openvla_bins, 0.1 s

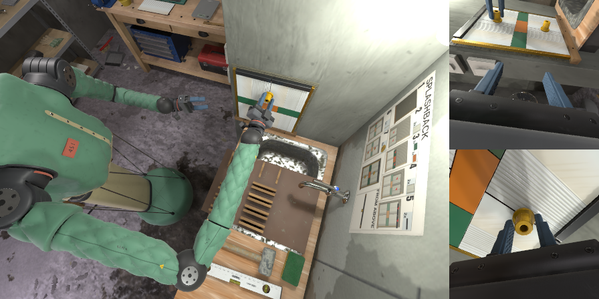R 185 -219 858, 37 -88 30, -77 -48 -43, 36. L -105 -239 1030, 99 -4 -10, 10 29 95, 70. Base. Camera 1053, -10 -37 -93

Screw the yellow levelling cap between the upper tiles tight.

128 128 128 112 165 115 85 128 128 128 128 128 128 161 128 128 128
